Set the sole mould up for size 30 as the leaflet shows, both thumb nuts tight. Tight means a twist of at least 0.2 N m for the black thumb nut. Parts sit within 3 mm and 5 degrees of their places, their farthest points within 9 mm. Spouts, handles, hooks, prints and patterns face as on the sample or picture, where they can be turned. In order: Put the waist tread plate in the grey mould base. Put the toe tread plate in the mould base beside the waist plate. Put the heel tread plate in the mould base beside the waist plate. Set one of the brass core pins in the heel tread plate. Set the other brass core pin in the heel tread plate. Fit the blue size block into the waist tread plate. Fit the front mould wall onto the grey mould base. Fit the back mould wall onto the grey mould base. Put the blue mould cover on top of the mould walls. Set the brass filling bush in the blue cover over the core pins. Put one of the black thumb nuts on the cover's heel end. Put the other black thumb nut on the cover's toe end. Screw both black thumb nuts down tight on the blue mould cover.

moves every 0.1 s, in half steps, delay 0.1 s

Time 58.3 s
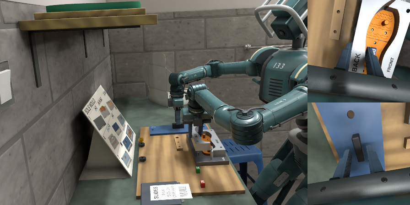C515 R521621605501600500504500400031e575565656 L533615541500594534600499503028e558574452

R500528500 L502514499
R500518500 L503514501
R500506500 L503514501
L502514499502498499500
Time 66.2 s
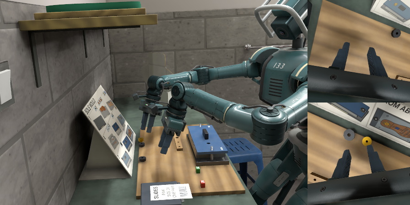C515 R480616568474595482442500582034e553568625 L498607492466594503488493599038e567567435

R486520504497506502500
R496510500
R499502498
R500500500
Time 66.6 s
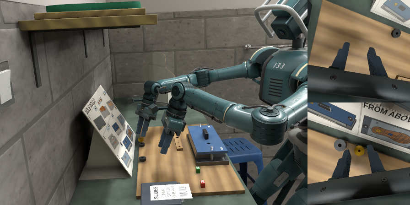C515 R476621570472594481448501585034e553570623 L498607492466594503488493599038e567567435

hold
hold
R500506500500498500500
R500512500500496500500
R500518500
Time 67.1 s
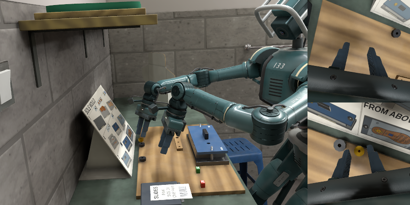C515 R476622570472594481447501585034e553571623 L498607492466594503488493599038e567567435

R500520500
R500518500
R500516500
hold
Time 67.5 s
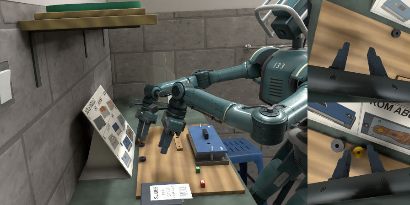C515 R476626570472594481447501584034e553573622 L498607492466594503488493599038e567567435

hold
hold
R500500500500500500483
hold
hold
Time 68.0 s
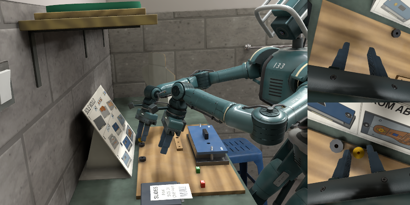C515 R476626570472594481446501584029e553573622 L498607492466594503488493599038e567567435

hold
hold
hold
R500500500500500500495
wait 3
R505492497500498500500
R513480490500496500500
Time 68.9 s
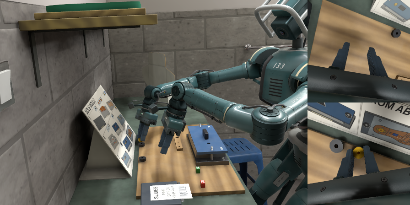C515 R476626570472594481446501584021e553572623 L498607492466594503488493599038e567567435

R535468477500492500500
R566460459500488500500
R589460443500482500500
R603464435499478498500
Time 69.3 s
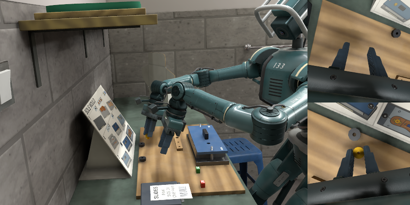C515 R486619563472594479440500580021e555571626 L498607492466594503488493599038e567567435

R610468431499478498500
R612472430499478498500
R612476430501476497500
R613480429501476497500e489490481
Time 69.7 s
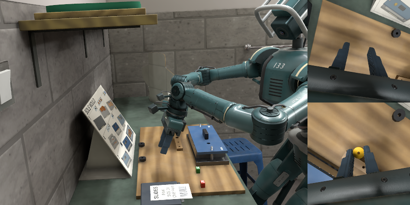C515 R510612548476594475427500569021e556570630 L498607492466594503488493599038e567567435

R611484428500478500500
R607490433500478500500
R593496441499480498500
R577500453499484498500
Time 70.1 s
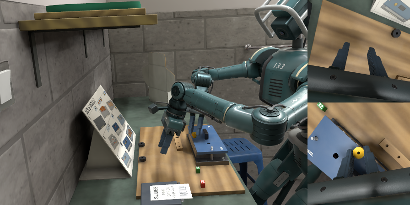C515 R534609533481594472417500555021e553568624 L498607492466594503488493599038e567567435

R552506467499488498500
R530512480
R516512491500498500500
R505506497500498500500
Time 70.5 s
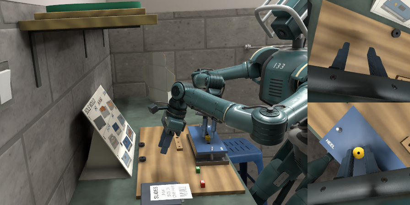C515 R544611527483594470413500549021e551570618 L498607492466594503488493599038e567567435

hold
hold
hold
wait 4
R497502499
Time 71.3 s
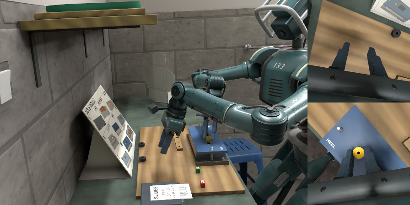C515 R545611527484594470413500549021e551571617 L498607492466594503488493599038e567567435

R497506499
R500510500
R500510500
R500510500
